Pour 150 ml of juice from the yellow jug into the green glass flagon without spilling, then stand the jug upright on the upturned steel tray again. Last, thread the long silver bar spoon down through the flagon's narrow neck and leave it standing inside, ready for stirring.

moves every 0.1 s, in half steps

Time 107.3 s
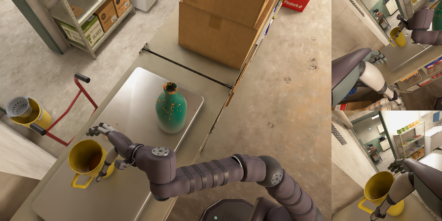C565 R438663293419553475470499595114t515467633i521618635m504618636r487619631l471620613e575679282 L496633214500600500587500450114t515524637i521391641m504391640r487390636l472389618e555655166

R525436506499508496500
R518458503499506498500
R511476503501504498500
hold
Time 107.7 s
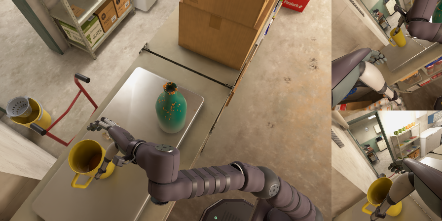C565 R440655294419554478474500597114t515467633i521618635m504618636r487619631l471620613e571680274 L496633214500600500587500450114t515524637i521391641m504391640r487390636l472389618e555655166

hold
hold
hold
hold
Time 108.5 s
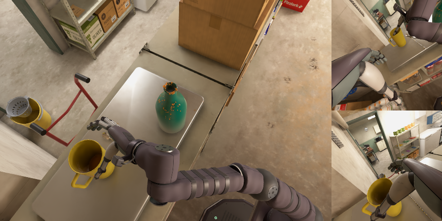C565 R440654294419555479474500597114t515467633i521618635m504618636r487619631l471620613e570680273 L496633214500600500587500450114t515524637i521391641m504391640r487390636l472389618e555655166

hold
hold
hold
hold
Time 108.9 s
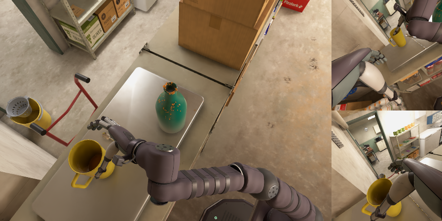C565 R441654295419555479474500597114t515467633i521618635m504618636r487619631l471620613e570680273 L496633214500600500587500450114t515524637i521391641m504391640r487390636l472389618e555655166

Rt500501500i499499501m500492501r500498501
Rt500503502i497496503m499462497r500480501l499490506
R504500499t500506503i496493504m501429472r501433485l499453510
Rt500507504i496492504m502433449r503422457l504419485
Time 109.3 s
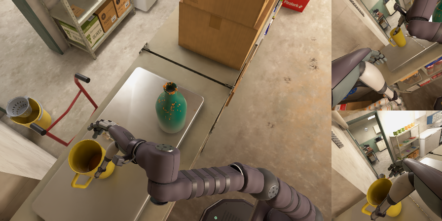C565 R441654295419555479474500597109t515470634i518614638m508572629r487586631l470600622e570680273 L496633214500600500587500450114t515524637i521391641m504391640r487390636l472389618e555655166

Rm498463454r504446442l508430447
R504498499m501490475r503481463l513469443
Rm502498491r501497486l503497471
Rr500500493l500499493
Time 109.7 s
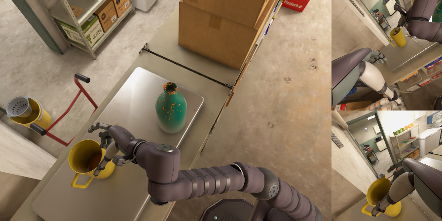C565 R441655295419555479474500597082t515475637i515609641m506535581r491532576l478531566e570680274 L496633214500600500587500450114t515524637i521391641m504391640r487390636l472389618e555655166

Rt500506502i500494500l500500497
R511500497499502498500t500512503i500488500
R522500496500506494500t500514502i500488500
R540502491497514489500t500512501i500488500
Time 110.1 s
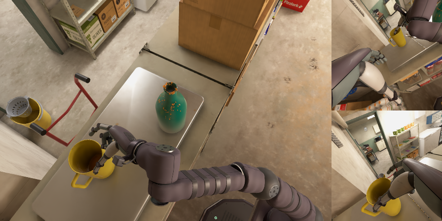C565 R441655294420556479475500597066t515485640i515598641m507535580r491532570l478531563e571679274 L496633214500600500587500450114t515524637i521391641m504391640r487390636l472389618e555655166

R558504488497520482500i500488500e522480503
R577508481497526476500i500488496e524474497
R590510479497530470500i500488489
R599512478496534465500t500504498i500487483
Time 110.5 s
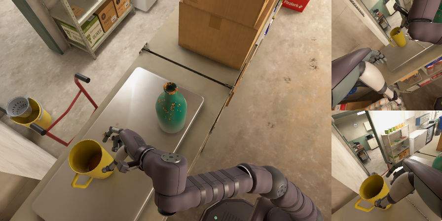C565 R451656293424563487487504599050t515493640i515581635m507535580r491532570l478531563e575675274 L496633214500600500587500450114t515524637i521391641m504391640r487390636l472389618e555655166

R603514477496536463500t500507496i500489487
R601520478494538463500t500510491i500490494
R598526481494538463500t499511485i500490499
R588536485494538463500t499511486i500495500
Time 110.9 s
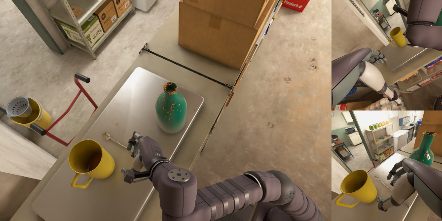C565 R466660290435576499507507599030t515505631i515566623m507535580r491532570l478531563e578672270 L496633214500600500587500450114t515524637i521391641m504391640r487390636l472389618e555655166

R581548489495538461500t500511491i501495500
R573558493495538461500t500509496i500497500
R564570494495538461500t501507499i500499500
R559578497495538461500t501505499i501494497m500500498r500500499l500500498e485508479
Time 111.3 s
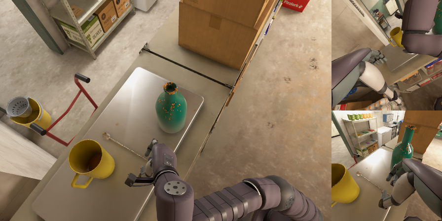C565 R478668289452587508528506596015t515518622i516561623m507535580r491532570l478531563e576672266 L496633214500600500587500450114t515524637i521391641m504391640r487390636l472389618e555655166

R552584499496536463500t500501500i500499500m499500500r500500501l499500500e488504478
R543586503495532467500t500502500m500500501r500500501e494500479
R534586506497526474500t500505499i500497499m500501500r500500499l500501500e498500487
R521582506498520480500t501513497i502488494m500500496r500500496l501501497e502498494
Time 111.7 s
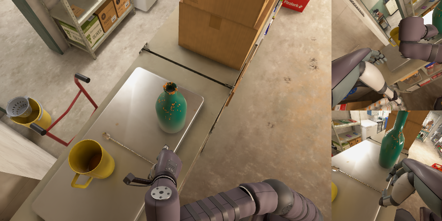C565 R486682290470594513545502589010t515522621i516559622m507535580r491532570l477532563e575672264 L496633214500600500587500450114t515524637i521391641m504391640r487390636l472389618e555655166

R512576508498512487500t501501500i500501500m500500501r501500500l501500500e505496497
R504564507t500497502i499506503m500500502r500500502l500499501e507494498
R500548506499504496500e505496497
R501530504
